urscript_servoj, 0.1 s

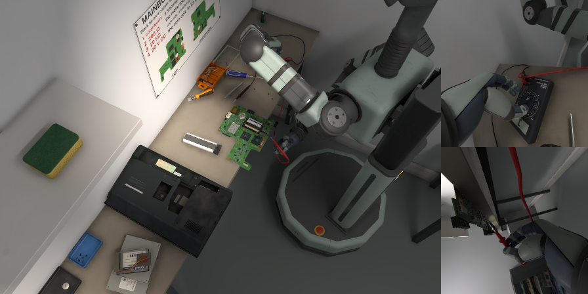R joints 34 7 67 78 -25 -27 14, 210 222 705, -32 69 64, 28 72 -64, 5, tips 13 29 104, 20 46 105, 6 46 105, -8 36 47. L joints 116 11 39 86 3 -36 -89, 494 -16 807, -1 0 -100, 13 99 0, 30, tips 13 -18 104, 20 -60 105, 5 -61 105, -8 -33 55. Torso joints 612. Base. Camera -184 821 1971, 38 -30 -87, -67 -74 -4
servoj([0.5922, 0.1246, 1.1716, 1.3685, -0.4312, -0.4693, 0.2423]) # right
rq_move(240) # right
set_thumb([0.013, 0.029, 0.104]) # right
set_index([0.020, 0.046, 0.105]) # right
set_middle([0.006, 0.046, 0.105]) # right
set_ring([-0.008, 0.036, 0.047]) # right
servoj([2.0216, 0.1835, 0.6886, 1.4930, 0.0454, -0.6304, -1.5463]) # left
rq_move(160) # left
set_thumb([0.013, -0.018, 0.104]) # left
set_index([0.020, -0.060, 0.105]) # left
set_middle([0.005, -0.061, 0.105]) # left
set_ring([-0.008, -0.033, 0.055]) # left
set_torso([0.612])
set_base([0.000, 0.000, 0.0000])

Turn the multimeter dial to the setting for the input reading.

rq_move(255) # right
set_thumb([0.015, 0.041, 0.100]) # right
set_index([0.018, 0.040, 0.103]) # right
set_middle([0.005, 0.041, 0.102]) # right
servoj([2.1005, 0.2331, 0.6993, 1.5738, 0.0757, -0.5840, -1.4742]) # left
rq_move(185) # left
set_thumb([0.013, -0.022, 0.104]) # left
set_index([0.020, -0.057, 0.105]) # left
set_middle([0.005, -0.056, 0.105]) # left
set_ring([-0.008, -0.033, 0.056]) # left
set_base([0.000, 0.000, -0.0001])
